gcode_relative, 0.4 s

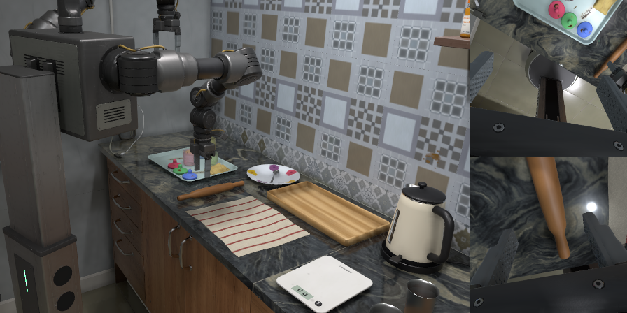R 468 -137 105, -1 0 -100, -34 -94 0, 70. L 607 182 520, 0 0 -100, 0 -100 0, 110. Camera -699 -1143 724, 76 55 -34, 60 -80 4

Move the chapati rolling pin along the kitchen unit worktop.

T1 G91 G1 X-0.8 Y0.7 Z-3.7 A-0.2 B0.0 C1.1 S70.0
